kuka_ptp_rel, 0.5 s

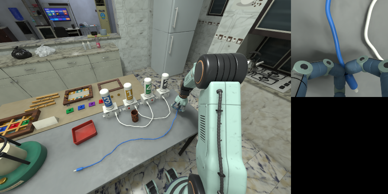R joints 34 30 99 8 43 -38, 401 -286 56, -1 0 -100, 100 -3 -1, 1, tips 0 0 131, 11 11 131, -9 5 130. Torso joints 225. Base. Camera 50 175 678, 66 -31 -68, -42 -91 0

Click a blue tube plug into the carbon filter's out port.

PTP_REL {A1 -2.40, A2 13.74, A3 -25.02, A4 -1.35, A5 11.01, A6 -20.90}
GRIP(19.3)
